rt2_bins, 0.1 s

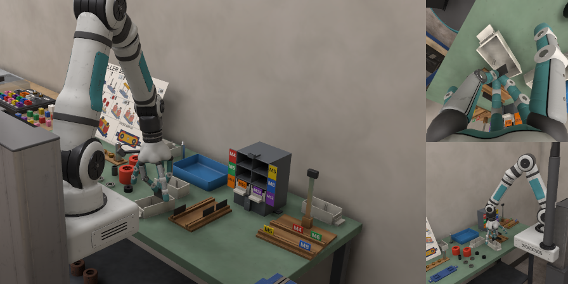R 427 124 85, 1 -14 -99, 99 -17 3, 1, tips 0 -7 147, 94 -30 143, 6 7 148, -6 7 148, -94 -30 143. Base. Camera -561 -976 852, 69 62 -38, 68 -73 4

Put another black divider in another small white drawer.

0 128 131 127 128 128 128 255 128 128 128 128 128 128 128 128 128 128 128 128 128 128 128 128 128 128
